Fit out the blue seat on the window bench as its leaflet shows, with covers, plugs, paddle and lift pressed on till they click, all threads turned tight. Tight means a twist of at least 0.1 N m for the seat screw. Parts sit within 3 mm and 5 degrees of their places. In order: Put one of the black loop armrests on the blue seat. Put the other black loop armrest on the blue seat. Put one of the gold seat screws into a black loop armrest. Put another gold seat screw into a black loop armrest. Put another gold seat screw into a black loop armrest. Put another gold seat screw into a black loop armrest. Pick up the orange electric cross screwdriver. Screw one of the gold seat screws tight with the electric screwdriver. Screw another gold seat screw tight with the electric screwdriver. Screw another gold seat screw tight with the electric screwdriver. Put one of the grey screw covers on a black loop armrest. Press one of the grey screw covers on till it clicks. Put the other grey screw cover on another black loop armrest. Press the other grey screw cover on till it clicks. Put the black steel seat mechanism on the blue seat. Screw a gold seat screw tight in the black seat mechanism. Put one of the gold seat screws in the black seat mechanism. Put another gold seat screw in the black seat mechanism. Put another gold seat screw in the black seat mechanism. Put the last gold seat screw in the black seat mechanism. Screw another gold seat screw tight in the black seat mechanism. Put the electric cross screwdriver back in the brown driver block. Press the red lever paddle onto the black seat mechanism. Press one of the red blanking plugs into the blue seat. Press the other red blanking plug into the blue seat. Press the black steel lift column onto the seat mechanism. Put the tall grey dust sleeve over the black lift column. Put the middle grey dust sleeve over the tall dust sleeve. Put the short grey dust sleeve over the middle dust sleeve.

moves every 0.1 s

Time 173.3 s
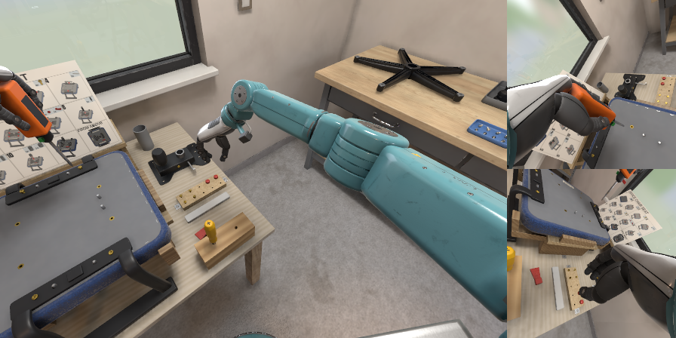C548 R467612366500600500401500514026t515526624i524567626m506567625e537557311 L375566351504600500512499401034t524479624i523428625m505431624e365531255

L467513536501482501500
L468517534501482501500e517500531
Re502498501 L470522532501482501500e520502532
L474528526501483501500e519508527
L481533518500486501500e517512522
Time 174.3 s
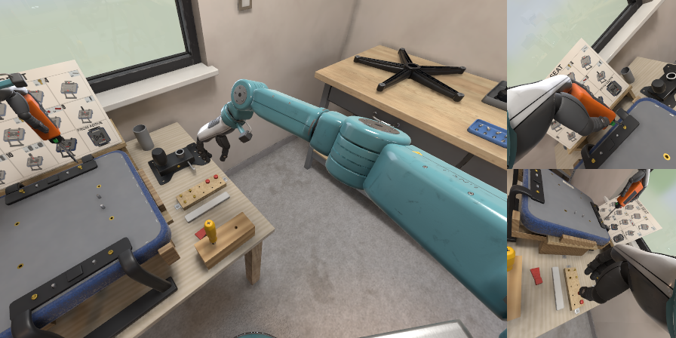C548 R467612366500600500401500514026t515526624i524567626m506567625e537556311 L358584369503600501546500411034t524479624i523428625m505431624e378536275

hold
hold
L500502499500500501500
L501507499
L501512499501500502500
L501513500501500503500
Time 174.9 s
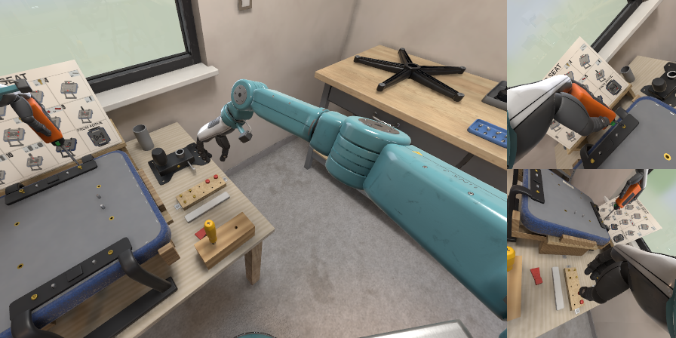C548 R467612366500600500401500514026t515526624i524567626m506567625e537556311 L358587369501600502546501411034t524479624i523428625m505431624e377537274

L501512500
L501513499
L500515500
hold
L499515500t496458483m500518493
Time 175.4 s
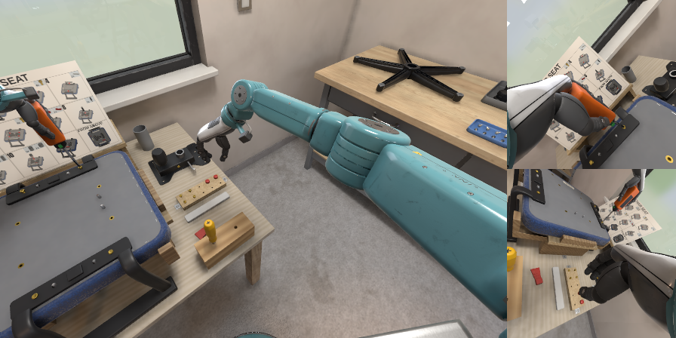C548 R467612366500600500401500514026t515526624i524567626m506567625e537556312 L358589370499600503546503411034t525479624i523428625m505432624e377538275

hold
L499515499
hold
L499513499
L499512499
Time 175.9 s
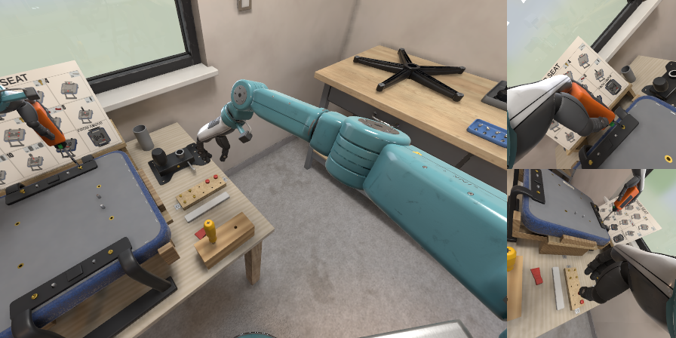C548 R467612366500600500401500514026t515526624i524567626m506567625e537556312 L358589370500600503546503411034t523479624i523428625m505431624e377538274

hold
L498510499
hold
hold
hold
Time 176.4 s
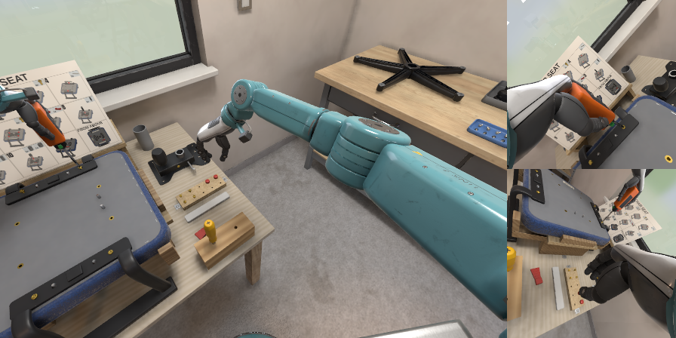C548 R467612366500600500401500514026t515526624i524567626m506567625e537556312 L358589369500600503546503411034t523479624i523428625m505431625e377538274

hold
L499510499
hold
L499510499
hold
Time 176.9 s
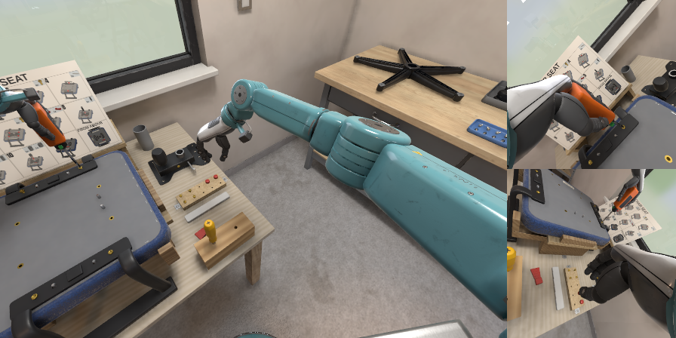C548 R467612366500600500401500514026t515526624i524567626m506567625e537556312 L358590369500600503546503411034t523479624i523428625m505431625e377538274

hold
L499510499
hold
L499510499
hold
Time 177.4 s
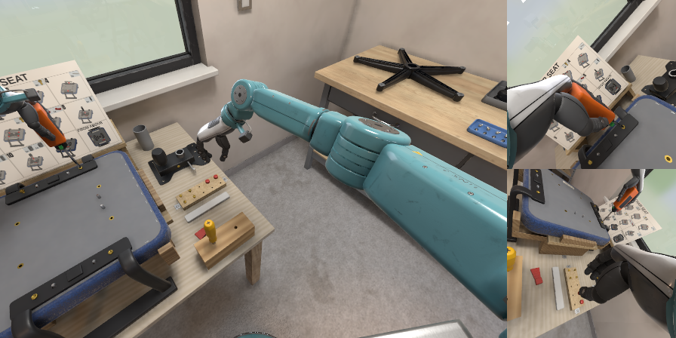C548 R467612366500600500401500514026t515526624i524567626m506567625e537556312 L358590369500600503546503411034t523479624i523428625m505431625e377539274

hold
L499510499
hold
L499510499
L499510500
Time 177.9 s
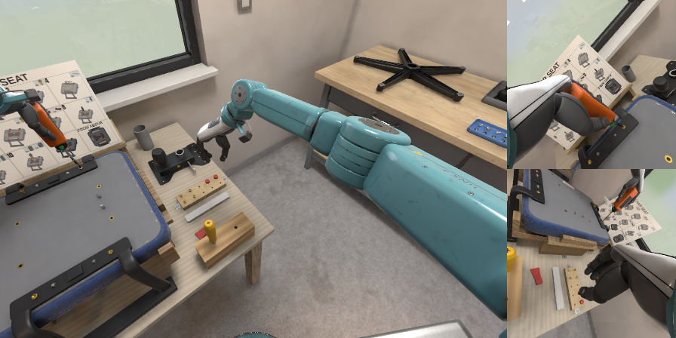C548 R467612366500600500401500514026t515526624i524567626m506567625e537556312 L358590369500600503547503412034t524479624i522428625m505432624e376539274

hold
hold
hold
hold
hold
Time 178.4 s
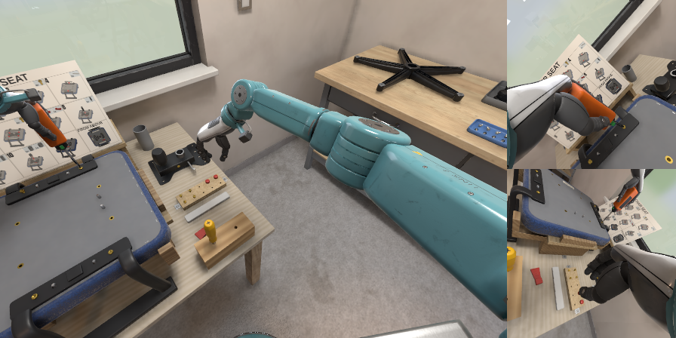C548 R467612366500600500401500514026t515526624i524567626m506567625e537556312 L358590369500600503547503412034t526479624i522428625m505432624e377539274

hold
Lt493459483
L501510500499502500500
hold
Lt491459483m501516493
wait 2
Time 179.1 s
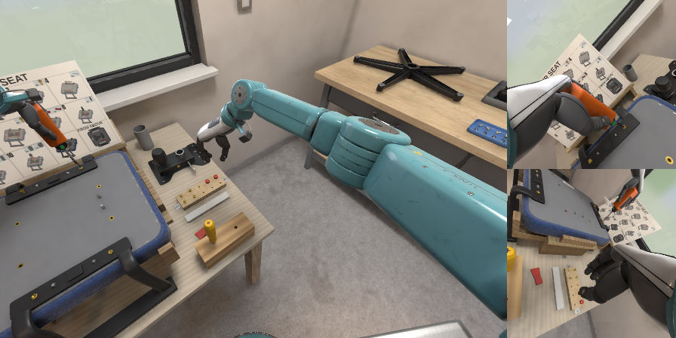C548 R467612366500600500401500514026t515526624i524567626m506567625e537556312 L358590369499600503548503412034t527479624i522428625m505433624e377539274

hold
Lt490459483
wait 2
L501505499499497500500
L501500499499491500500t489458483
L500497499499486500500
L500495499500484500500
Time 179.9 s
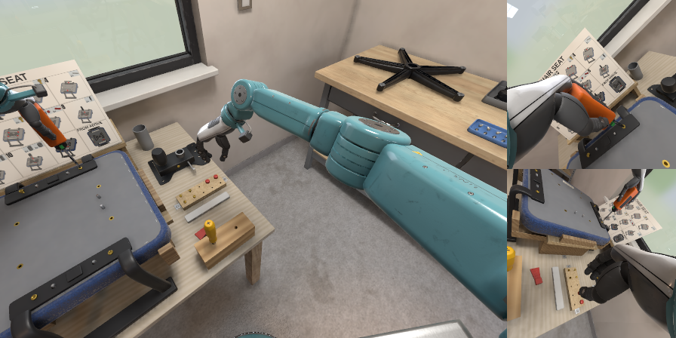C548 R467612366500600500401500514026t515526624i524567626m506567625e537556311 L358590369499600502559502419035t522479624i522428625m506431625e378538275

L500494499500483501500
L500494499500484501500t496459483i499524493m500520491
L501494500500484500500
L501495499500485500500t502459483i498523493m499523490
L502499499499490500500t507459483i496522493
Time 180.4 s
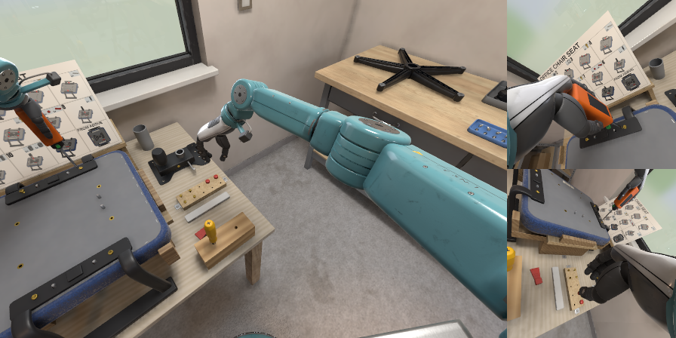C548 R467612366500600500401500514026t515526624i524567626m506567625e537556312 L358588369499600502581502441035t511478624i526429625m508427626e382537279

hold
L500500500500500501500t510459483
hold
Lt509459483
hold
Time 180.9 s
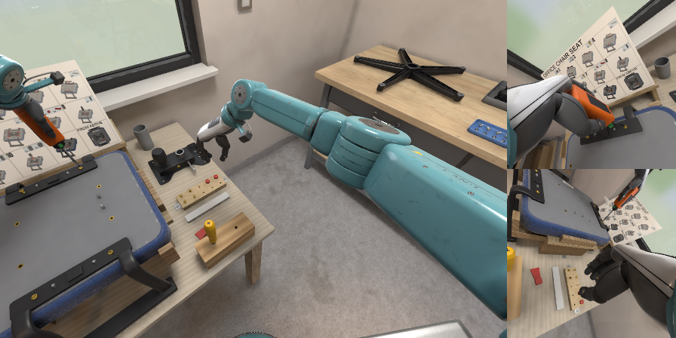C548 R467612366500600500401500514026t515526624i524567626m506567625e537556311 L358588369497600502582503443035t517479624i524429626m507429625e383537280

L500496500t507458483i497523493
L500491500
L495482496500503499500
L486473488500508499500e484486483
L474469480500513500500e476486472
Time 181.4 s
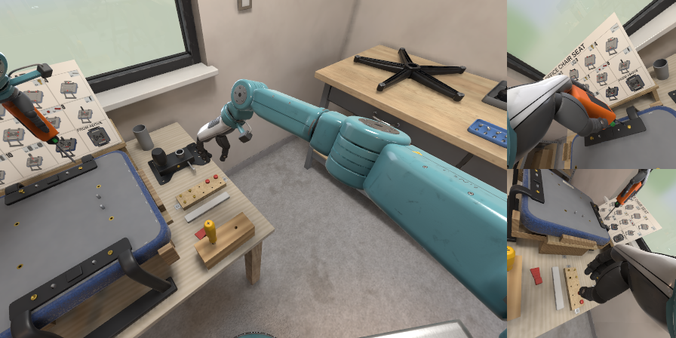C548 R467612366500600500401500514026t515526624i524567626m506567625e537556311 L356582366498600502579502439035t521479624i524428626m507430625e380534277

L465473473500517500500t504458482e473491466
L460483469500519499500e474497464
L457493468500519499500e479501465
L459505469500518499500e484506473
L463518472500517500500e489510477
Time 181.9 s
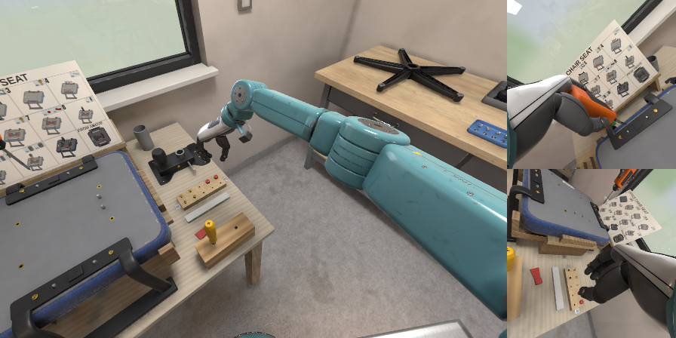C548 R467612366500600500401500514026t515526624i524567626m506567625e537556311 L335576352500600502556502417035t524479624i524428626m507431625e368533260

L474522480500512500500
L488518491500506500500
L498511498
hold
hold
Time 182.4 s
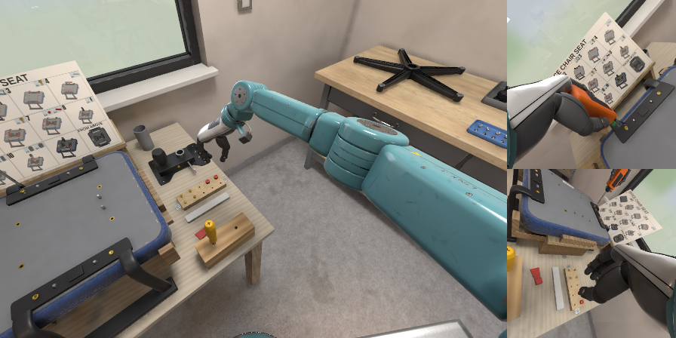C548 R467613366500600500401500514026t515526624i524567626m506567625e536556311 L328584346500600502546502411035t524479624i524428626m507431625e366537257

L500500499
hold
L500500500
L500505501499500502500
L500511501499499503500
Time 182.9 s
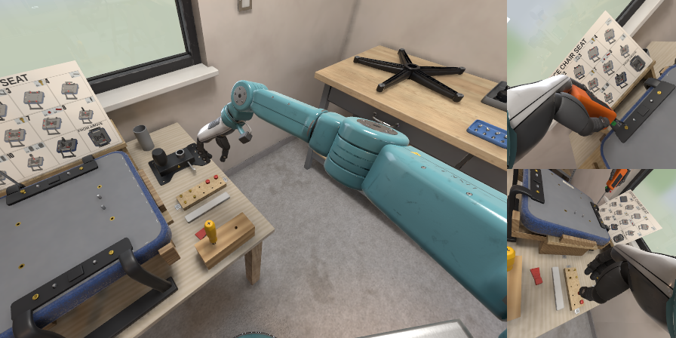C548 R467613366500600500401500514026t515526624i524567626m506567625e537556311 L328586346499600501546502411035t524479624i524428626m507431625e366537257

L500515500498499503500
L500514500498500503500
L500514500
L499516499
Lt496458483i497524492m499518492
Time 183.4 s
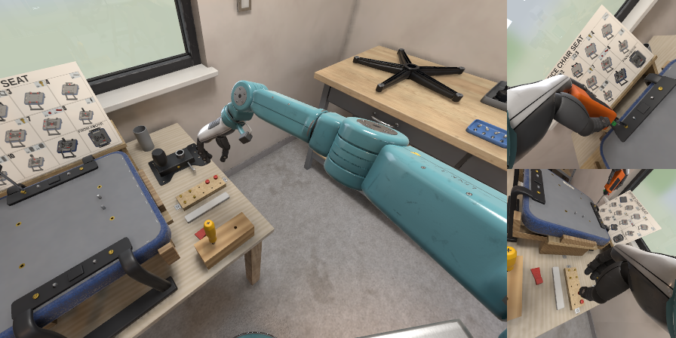C548 R467613366500600500401500514026t515526624i524567626m506567625e536556312 L328589347496600500546502411034t525480624i524429625m507432624e366539259

L497515500499500501500
R498501502
L499515500
L499514499
L498513497
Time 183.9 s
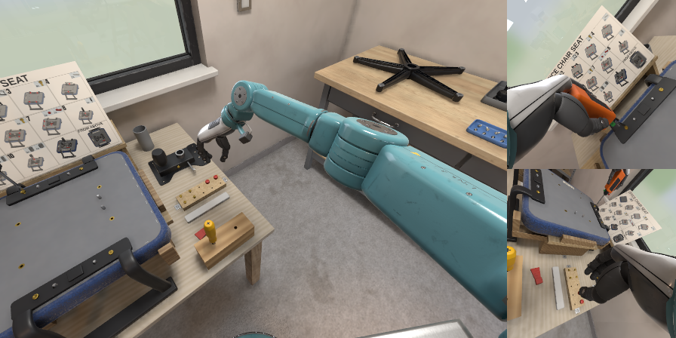C548 R467613366500600500401500514026t515526624i524567626m506567625e536556312 L328589348495600501546503411035t523480624i523429625m507431625e366539258

L497512497
L496511500
L498510501
hold
hold
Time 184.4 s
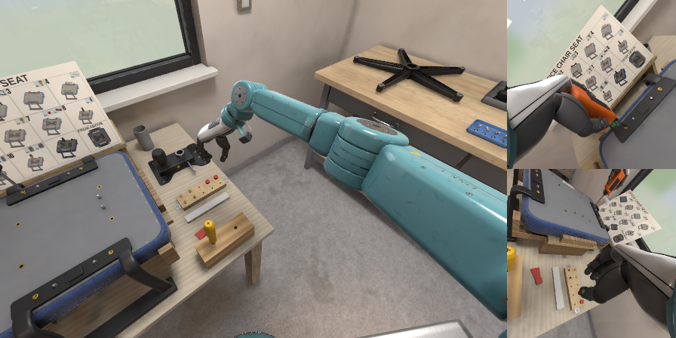C548 R467613366500600500401500514026t515526624i524567626m506567625e536556312 L328589347496600500546502411035t522480624i523429625m507431625e366539258

L496509499
hold
hold
L498509497
L497509499
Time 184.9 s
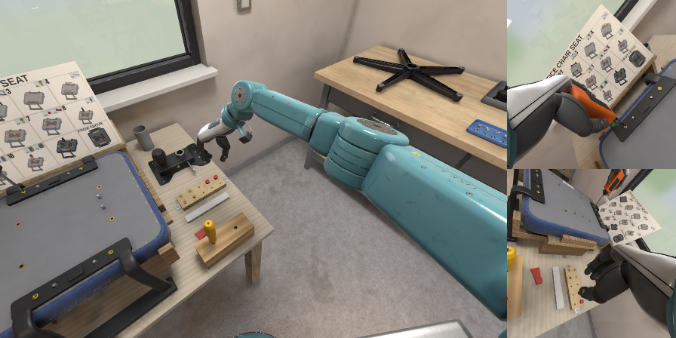C548 R467613366500600500401500514026t515526624i524567626m506567625e536556312 L328590347496600500546502411035t522480624i523429625m507431625e366539258

hold
L498509499
L499508499
L498508499
hold
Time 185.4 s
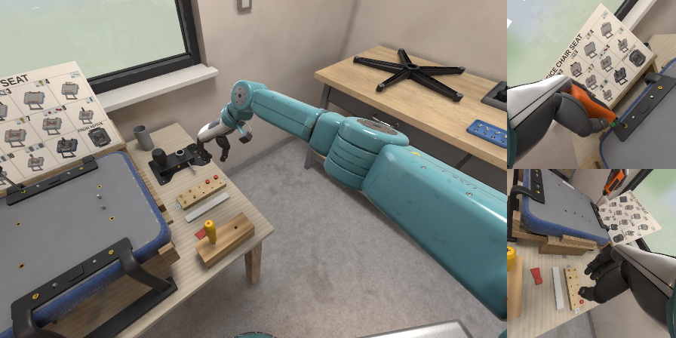C548 R467613366500600500401500514026t515526624i524567626m506567625e536556312 L328590347495600500546502411035t522480624i523429625m507431625e366539258

L498509499
hold
L498509499
hold
L498509499
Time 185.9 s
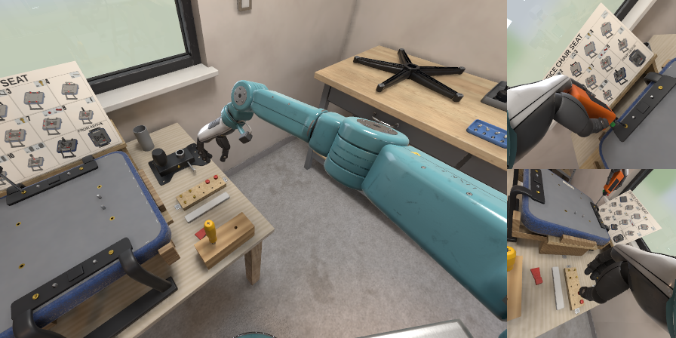C548 R467613366500600500401500514026t515526624i524567626m506567625e536556312 L328591347495600500546502411035t522480624i523429625m507431625e366539258

L498510499
hold
hold
hold
hold
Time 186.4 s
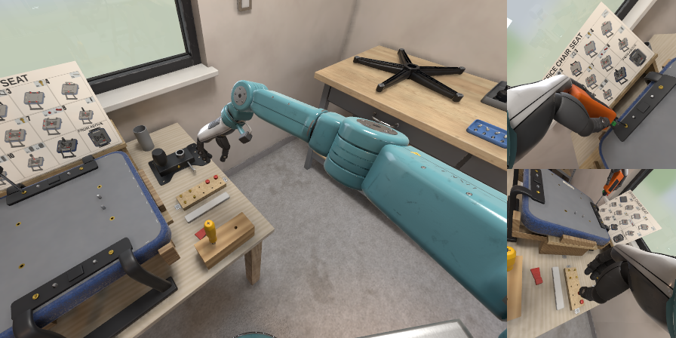C548 R467613366500600500401500514026t515526624i524567626m506567625e536556312 L328591347496600500547502412034t527480624i522429625m507433624e366539258

hold
Lt491458483m499515493
hold
hold
L500503500499496501500
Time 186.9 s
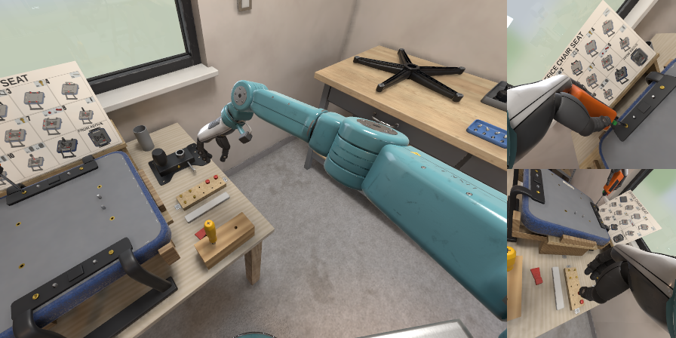C548 R467613366500600500401500514026t515526624i524567626m506567625e536556312 L328591347495600500549502413034t527480623i522429625m506434624e366539258

L500498500499490501500t490458483
L500496500499486501500
L500494499500484501500
L500493498500483501500
L500493499500483501500t497458483m499519491
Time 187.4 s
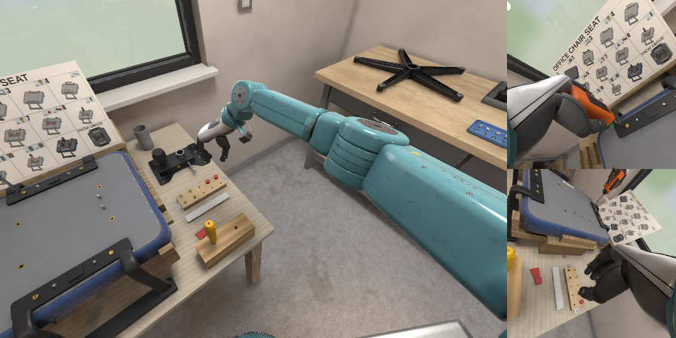C548 R467613366500600500401500514026t515526624i524567626m506567625e537556311 L328589346495600498572502430035t516479624i523429625m507429625e367538259

L501497500500484501500
L500499500500485501500
L501499500500491500500t504459484m499522491
hold
Lt505459484
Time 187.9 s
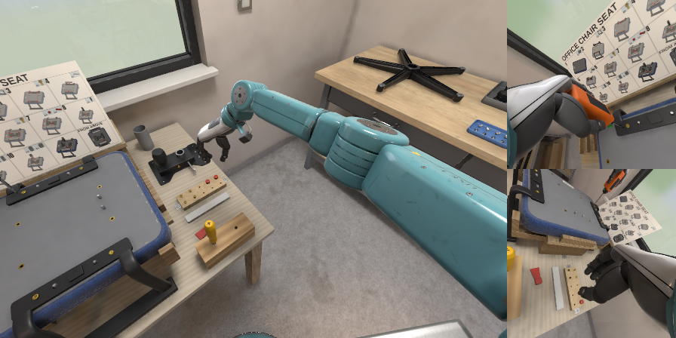C548 R467613366500600500401500514026t515526624i524567626m506567625e537556311 L328589346495600498582502443035t515479624i523429625m506429625e369538262

hold
L500500500t506458484
R503500499500503500500t500494500i500505500m500506500 L500495500
R508501496500507500500t500490500i500509500m500510500 L500485500
R515502493500510500500t500492500 L501482500
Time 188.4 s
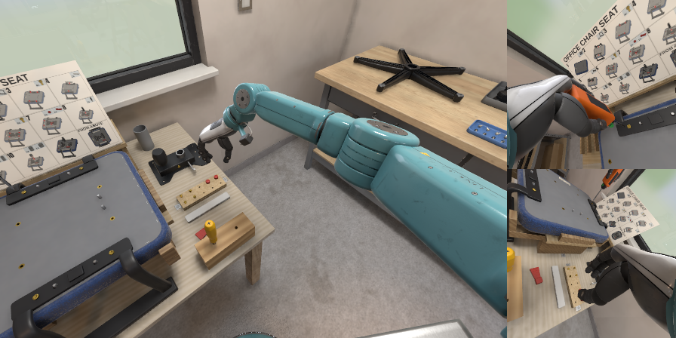C548 R470613365500600500402500521039t515520624i524574626m506574626e541557312 L328585346495600497582502443035t518479624i523429625m506430625e369537262

R521503490500513500500 L501489500
R523504488500516500500 Lt505458483
R523504487500516500500
R522503487500516500500
R523503487499516501500
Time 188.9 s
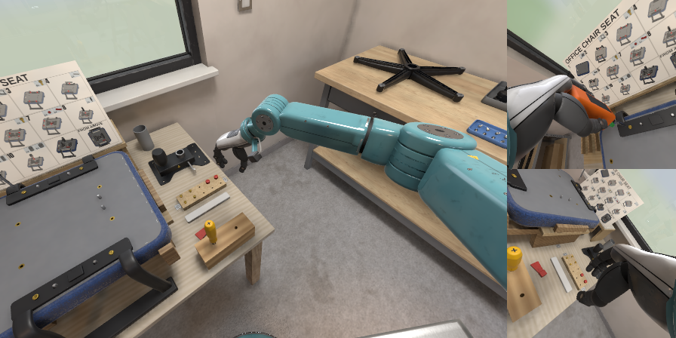C548 R481615359501600501412500547044t515517624i524576626m506577626e563559312 L328584346495600497582502443035t520480624i523429625m506430625e369536262

R523503487499517501500
R523504488499517500500
R520503489500514500500
R515502491500511500500
R510501495500507500500
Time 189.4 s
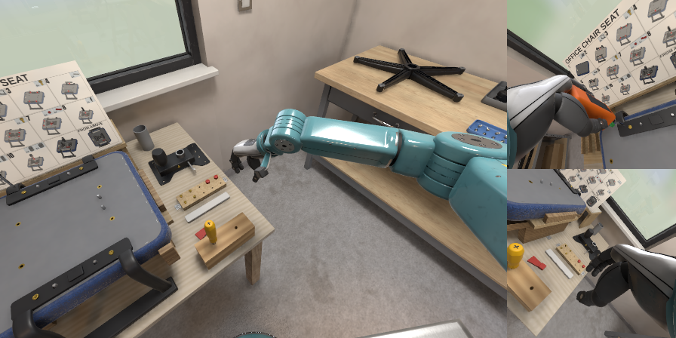C548 R491616353500600501426500568044t515517624i524576626m506577626e576561308 L328584346495600497582502443035t520480624i523429625m506430625e369536262

R504501498 Lt504458483
R501501500499501500500
hold
hold
hold
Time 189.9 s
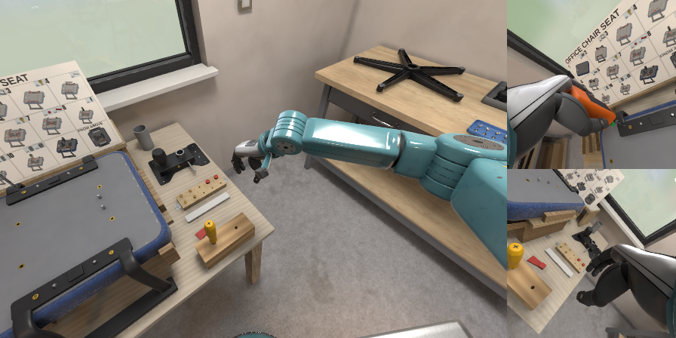C548 R492616353500600500428500569044t515517624i524576626m506577626e576561308 L328584346495600497582502443035t522480624i523429625m506431625e369536262

B499505504
B498512511
B496521520
L497500498 B494530528
B493539534
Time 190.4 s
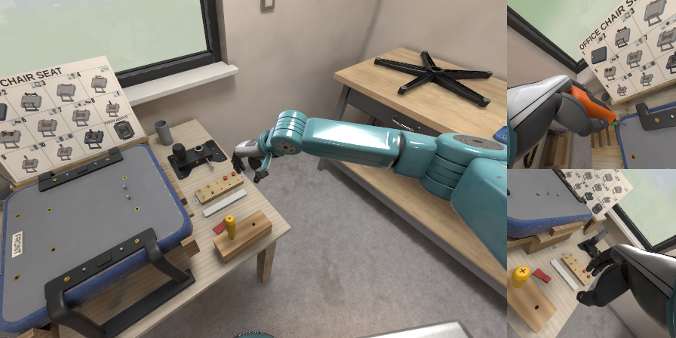C548 R491616353500600500427500569044t515517624i524576626m506577626e579561307 L328584346495600497582503443035t522480624i523429625m506431625e371536264

B491545540
B489551546
B488556551
B487560555
B486564558
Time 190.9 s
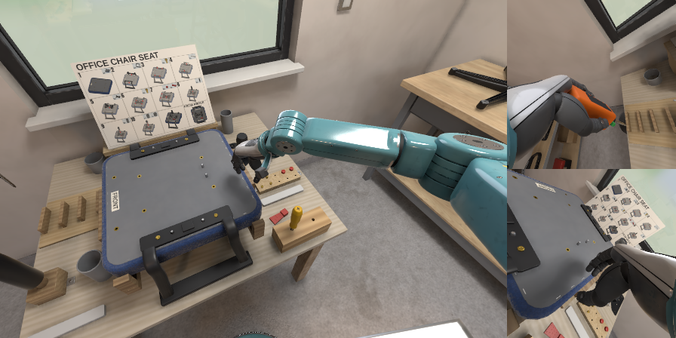C548 R492616353500600499427500569044t515517624i524576626m506577626e582561307 L328584346495600497582502443035t522480624i523429625m506431625e373536265

B486566560
B485566560
B485565560
B485564559
B486562556
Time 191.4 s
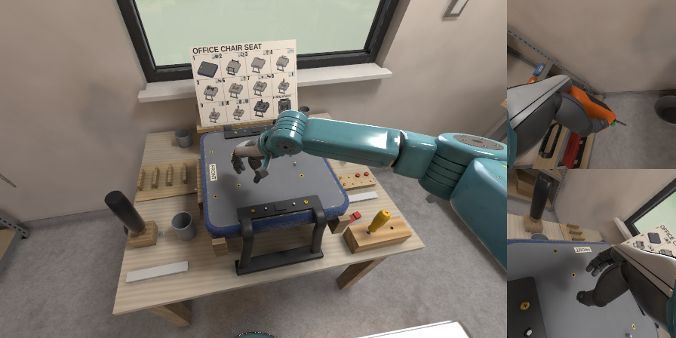C548 R492616353500600499428500569044t515517624i524576626m506577626e582561307 L328584346495600497582502443035t522480624i523429625m506431625e373536266

B488558553
B489553548
B490547543
B492541537
B494533530
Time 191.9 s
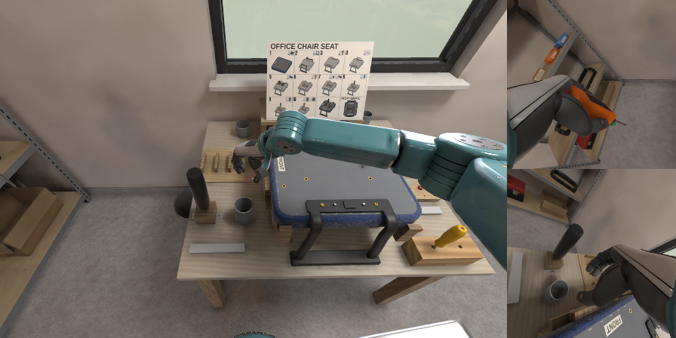C548 R492616353500600500428500569044t515517624i524576626m506577626e580561308 L328584346495600498582502443035t522480624i523429625m506431625e371536264

B495525523
B497516515
B499508507
R502500500
hold
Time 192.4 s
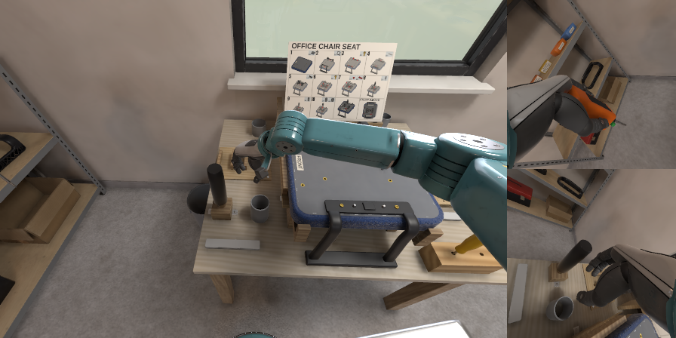C548 R492616353500600500428500569044t515517624i524576626m506577626e576561308 L328584346495600497582502443035t522480624i523429625m506431625e369536262

hold
hold
R496507493500504500500
R492515486500510500500
R488523480500514500500
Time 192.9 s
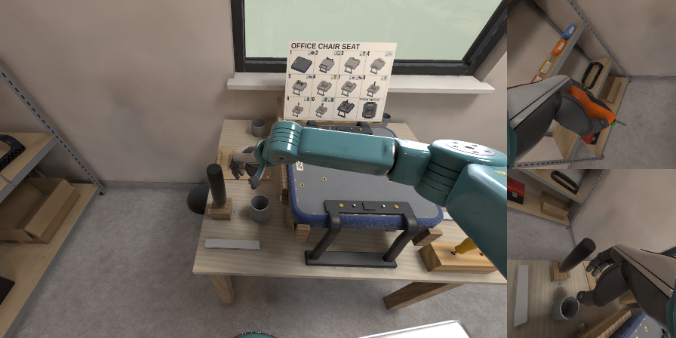C548 R490621349500600499434500575044t515517624i524576626m506577626e575564307 L328584346495600497582502443035t522480624i523429625m506431625e369536262

R486528478500517500500
R485532478500518500500
R486534480501518500500
R488535482501518500500
R490537483500519500500e476525487
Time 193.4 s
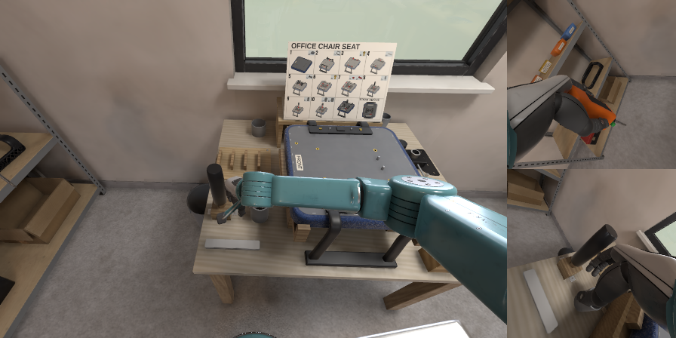C548 R482638339500600500462500593044t515517624i524576626m506577626e565578302 L328584346495600497582502443035t522480624i523429625m506431625e369536262

R490537484500519500500
R490538485501518500500
R491538486501518500500
R492539486500518500500
R493539488500516500500
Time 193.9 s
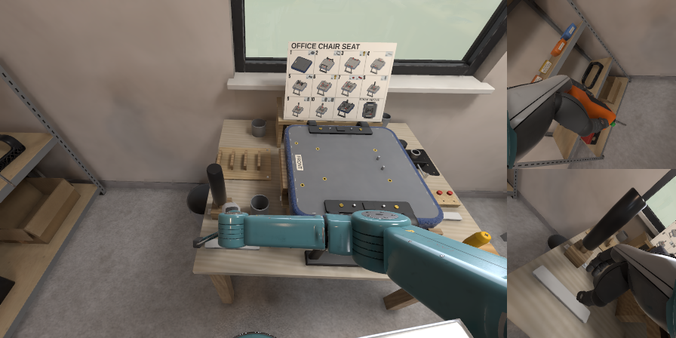C548 R477658331500600500495500600044t515517624i524576626m506577625e551591293 L328584346495600497582502443035t522480624i523429625m506431625e369536262

R494538491500513500500e473512483
R497530495501507500500e480506489
R499520498
R501510500500500500500
hold
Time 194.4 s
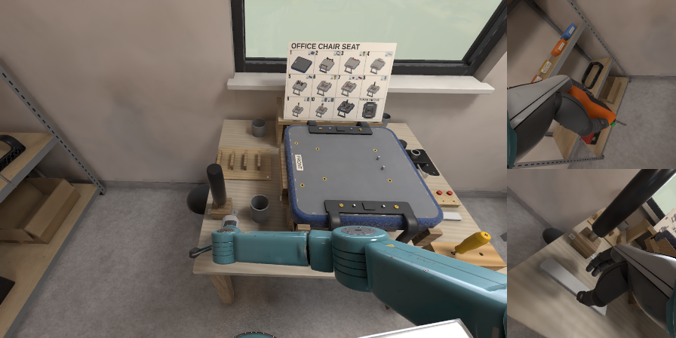C548 R476670330500600500504500600044t515517624i524576626m506577625e542595287 L328584346495600497582502443035t522480624i523429625m506431625e369536262

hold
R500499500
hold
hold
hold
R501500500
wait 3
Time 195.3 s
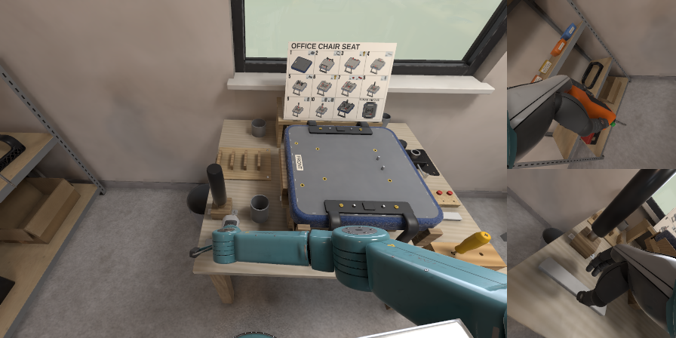C548 R477670330500600500504500600044t515517624i524576626m506577625e542595287 L328584346495600497582502443035t522480624i523429625m506431625e369536262

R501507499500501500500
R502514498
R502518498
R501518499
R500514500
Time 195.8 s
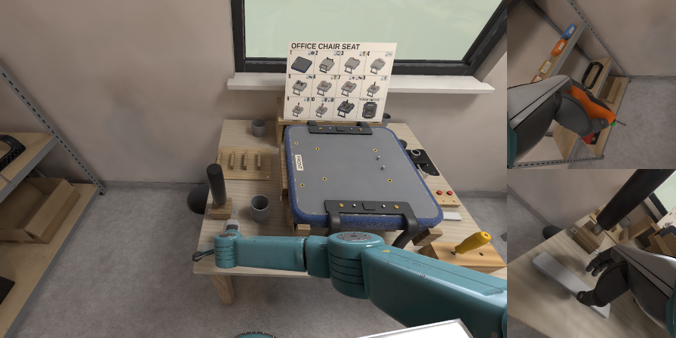C548 R477677329500600500505500600044t515517624i524576626m506577625e539596284 L328584346495600497582502443035t522480624i523429625m506431625e369536262

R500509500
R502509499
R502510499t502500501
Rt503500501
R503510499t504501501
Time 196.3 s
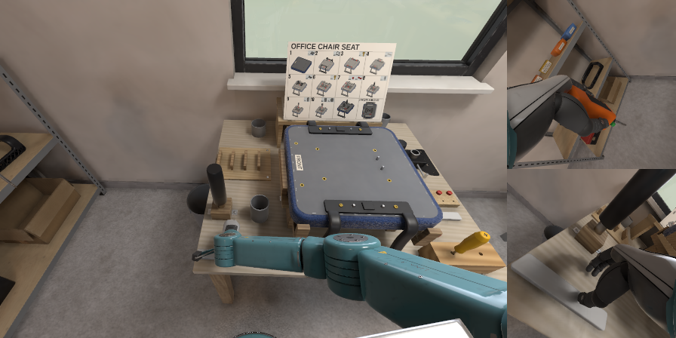C548 R476678330499600499504501600045t512516624i524576626m506577625e538596284 L328584346495600498582503443035t522480624i523429625m506431625e369536262

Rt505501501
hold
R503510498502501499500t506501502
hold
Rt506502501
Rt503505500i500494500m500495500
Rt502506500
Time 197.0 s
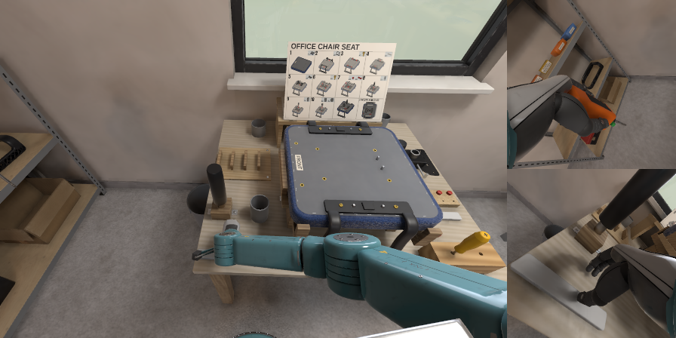C548 R476678330499600498504502600044t513517625i524575626m506576626e538596285 L328584346495600498582503443035t522480624i523429625m506431625e368536262

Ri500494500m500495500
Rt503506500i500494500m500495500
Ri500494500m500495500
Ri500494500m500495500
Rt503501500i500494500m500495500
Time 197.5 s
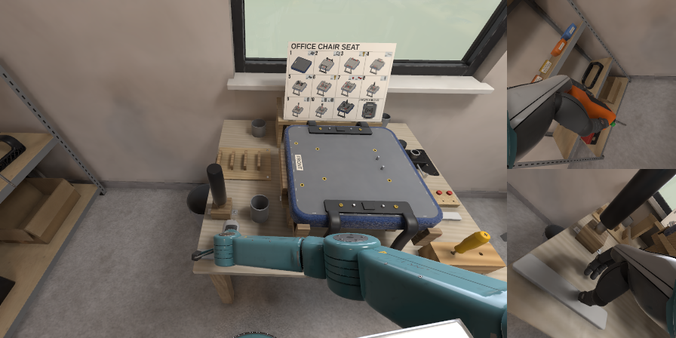C548 R476678330499600498504502600033t512518624i524565626m506567626e538596285 L328584346495600498582503443035t522480624i523429625m506431625e368536262

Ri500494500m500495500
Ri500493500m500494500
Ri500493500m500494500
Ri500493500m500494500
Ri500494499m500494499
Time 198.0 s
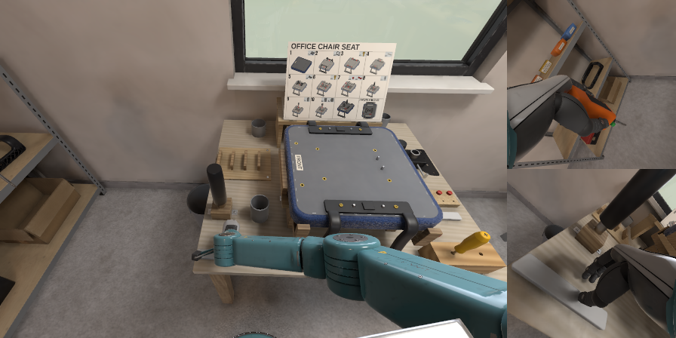C548 R476678330499600498505502600024t512517624i524555626m506559626e537596284 L328584346495600498582503443035t522480624i523429625m506431625e369536262

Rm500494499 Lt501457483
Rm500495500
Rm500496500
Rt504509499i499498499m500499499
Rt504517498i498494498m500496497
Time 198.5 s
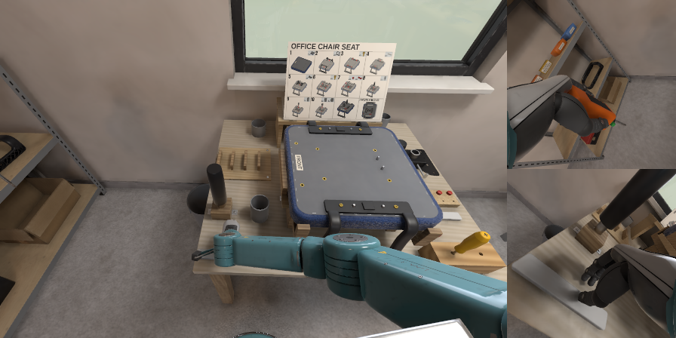C548 R476678330499600498505502600018t512518624i524550625m506551625e537596284 L328584346495600498582503443035t522480624i523429625m506431625e369536262

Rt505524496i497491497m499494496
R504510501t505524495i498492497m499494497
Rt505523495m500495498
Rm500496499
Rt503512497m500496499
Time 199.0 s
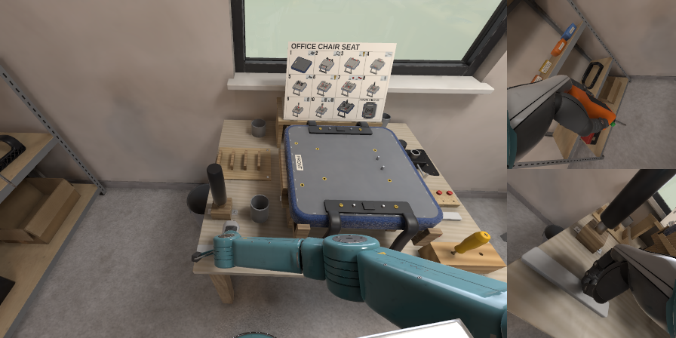C548 R476678330499600499505501600000t514535621i522542622m506545621e537596284 L328584346495600497582503443035t522480624i523429625m506431625e369536262

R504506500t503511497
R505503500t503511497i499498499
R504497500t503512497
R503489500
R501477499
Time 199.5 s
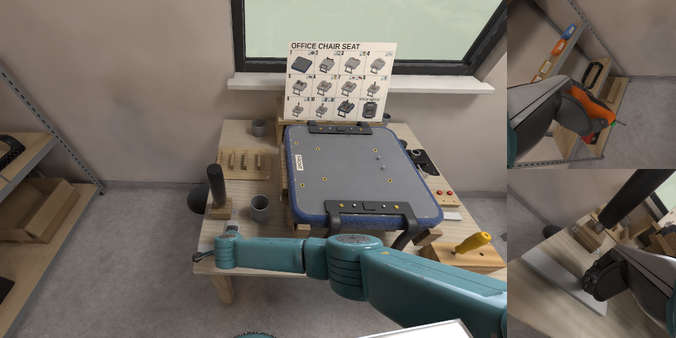C548 R477676329500600500505500600000t515537622i522545623m506545622e539596284 L328584346495600497582502443035t522480624i523429625m506431625e369536262

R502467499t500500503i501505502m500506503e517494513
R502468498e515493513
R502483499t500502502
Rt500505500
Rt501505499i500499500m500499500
